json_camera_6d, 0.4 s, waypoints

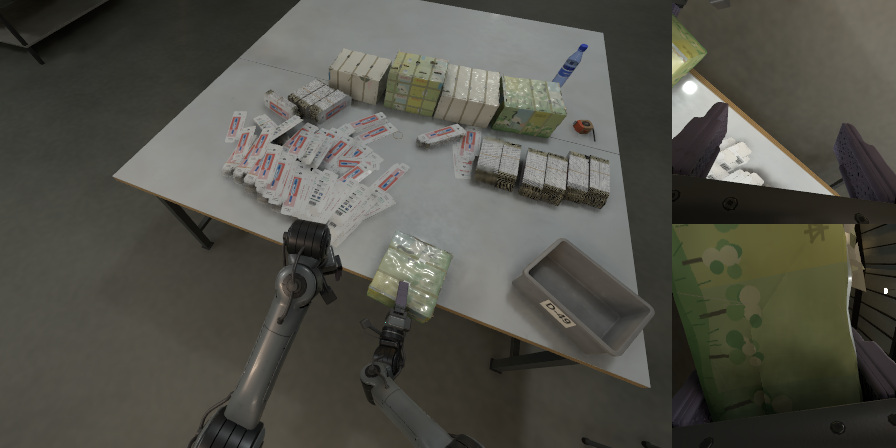R 204 214 884, 28 -82 49, 0 -51 -86, 94. L -50 136 687, 0 51 86, -97 20 -12, 94. Base. Camera 913, 0 -51 -86
{"right": {"position": [0.204, 0.214, 0.884], "rotation": [-0.960, -0.239, 0.146, -0.002, -0.514, -0.858], "gripper": 0.094}, "left": {"position": [-0.050, 0.136, 0.687], "rotation": [0.227, 0.839, -0.494, -0.974, 0.196, -0.115], "gripper": 0.094}, "base": [0.000, 0.000, 0.000]}

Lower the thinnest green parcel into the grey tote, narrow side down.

{"right": {"position": [0.205, 0.214, 0.884], "rotation": [-0.960, -0.243, 0.140, 0.002, -0.503, -0.864], "gripper": 0.069}, "left": {"position": [-0.049, 0.136, 0.687], "rotation": [0.227, 0.839, -0.494, -0.974, 0.196, -0.115], "gripper": 0.094}, "base": [0.000, 0.000, 0.000]}
